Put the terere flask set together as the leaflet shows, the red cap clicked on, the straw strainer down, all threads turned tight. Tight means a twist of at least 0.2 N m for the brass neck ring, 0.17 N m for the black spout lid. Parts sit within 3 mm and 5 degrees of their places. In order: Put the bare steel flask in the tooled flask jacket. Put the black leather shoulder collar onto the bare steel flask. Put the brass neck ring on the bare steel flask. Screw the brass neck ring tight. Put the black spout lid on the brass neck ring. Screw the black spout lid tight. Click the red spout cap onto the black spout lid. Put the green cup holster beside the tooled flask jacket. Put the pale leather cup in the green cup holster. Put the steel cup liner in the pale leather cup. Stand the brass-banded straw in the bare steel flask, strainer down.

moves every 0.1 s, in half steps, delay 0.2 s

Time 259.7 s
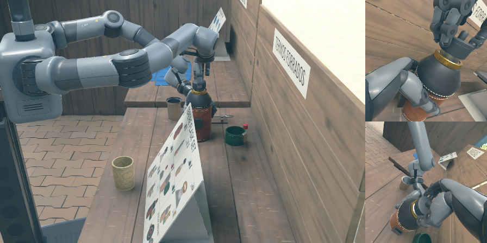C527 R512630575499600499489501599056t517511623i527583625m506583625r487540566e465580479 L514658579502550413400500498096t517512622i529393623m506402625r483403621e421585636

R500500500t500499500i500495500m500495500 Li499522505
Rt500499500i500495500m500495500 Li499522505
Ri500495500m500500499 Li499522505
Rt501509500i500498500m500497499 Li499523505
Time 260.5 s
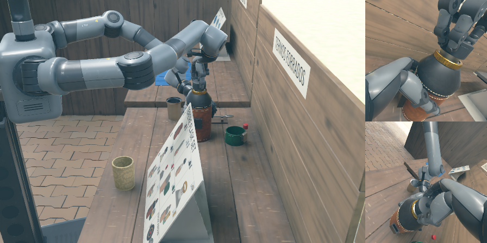C527 R512630575498600499471501596045t517515624i526576625m506577625r487540565e467584485 L514658579502550413400500498096t517512622i529393623m506402625r483403621e421585636

Rr500500497 Li499523505
Li499523505
Rr500500497 Li499523505
Li499523505
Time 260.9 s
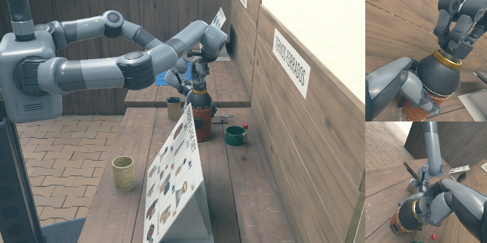C527 R512630575498600499471501596044t516516623i526576625m506577625r487540561e467584485 L514658579502550413400500498096t517512622i529393623m506402625r483403621e421585636

R500502500500510502500 Li499523505
R502506500500548502500r500501498 Li499523505
R502510498500584502500e483460438 Li499523505
R500512498500594502500e477448442 Li499523505
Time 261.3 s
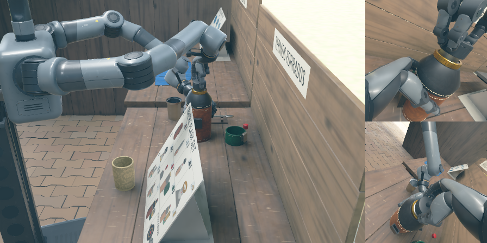C527 R512630576498600499478501598043t516516623i526576625m506577625r487540559e467584485 L514658579502550413400500498096t517512622i529393623m506402625r483403621e421585636

R500512498500588502500t504533491r500501499e481454464 Li499523505
R500512500500584502500 Li499523505m499514500
R500512498500586502500e490468496 Li499523505m499514500
R500512498502586504500e496472512 Li499523505m499514500
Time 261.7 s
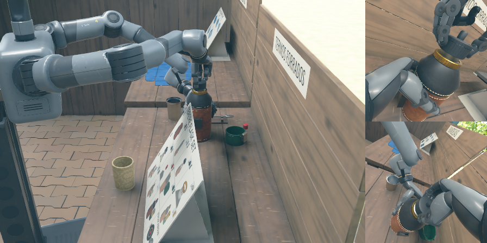C527 R512630576498600500543501590043t516516623i526576625m506577624r487542557e463575474 L514658579502550413400500498096t517512622i529393623m506402625r483403621e421585636

R502512498500594504500 Li499523505m499514500
R502512498500604504500 Li499523505m499514500
R500512500500612502500e513494570 Li499523505m499514500
R500512498498614502500e510490588 Li499523505m499514500
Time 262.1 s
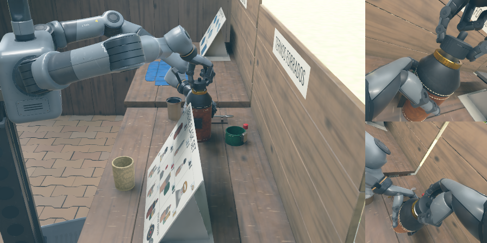C527 R513630576499600502590500543043t516516623i526576625m506577624r487542557e462568476 L514658579502550413400500498096t517512622i529393623m506402625r483403621e421585636

R500512498498612504500e506494598 Li499523505m499514500
R500512498498612504500e502506604 Lt499478503i499523505m499514500
R500512498498612504500e498518606 Li499523505m499514500
R500512498500612504500e494526606 Li499523505m499514500
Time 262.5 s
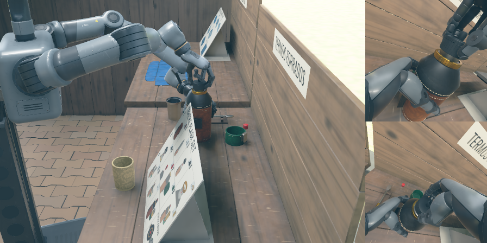C527 R513629576502600504593500462043t516516623i526575625m506576624r487542557e464566493 L514658579502550413400500498096t517512622i529393623m506402625r483403621e421585636

R498514498500614506500e478514612 Li499523505m499514500
R496514498500612506500t504531492i499485497m500485496r500501499e464504617 Li499523505m499514500
R496512502500578504500t502515498i499494499m500493499e466504589 Li499524505m499514500
R498510502500534502500t500501500i500501500m500500501r500499500e483504542 Li499524505m499514500
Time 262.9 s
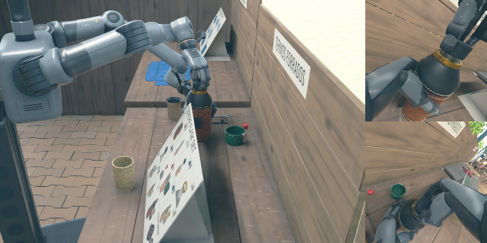C527 R513629575504600502534500406043t516515624i526575624m506576624r487542557e461569515 L514658579502550413400500498096t517513622i529393623m506402625r483403621e421585636

Rt499499500i500501500m500501500r500499501 Li499523505m499514500
Rt500499500i500502500m500502500 Li499523505m499514500
R498508502t500499500i500502500m500502500 Li499523505m499514500
Rt500497500i500504500m500504500 Li499523505m499513500
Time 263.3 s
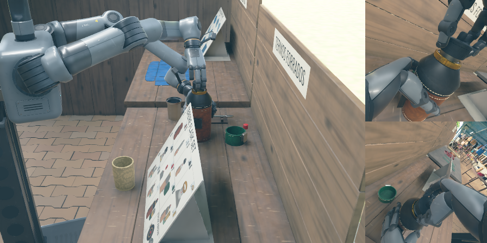C527 R513629575504600501510500400048t516513624i526577624m506577624r487542557e457569527 L514658579502550413400500498096t517513622i529393623m506402625r483403621e421585636

Rt500495499i501507500m500506500r500499504 Li499523505m499513500
Rt500497500r500499505 Li499523505m499514500
Rt501499500i500502500m500502500r500499505 Li499524505m499514500
R502500500500498500500t501501500r500499506 Li499524505m499514500
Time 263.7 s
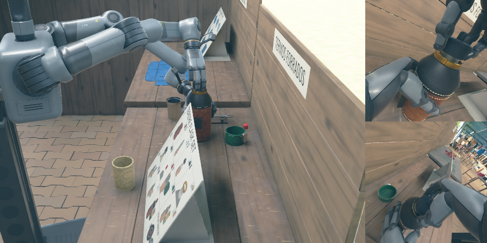C527 R513630575504600501510500400057t516509623i527583624m506583624r487541559e457569527 L514658579502550413400500498096t517513622i529393623m506402625r483403621e421585636

R502496502500466500500e496466480 Li499524505m499514500
R502490500500424498500t500501500r500500503 Li499523505m499513500
R498490498500398498500 Li499523505m499513500
R498496498500390498500 Li499523505m499513500
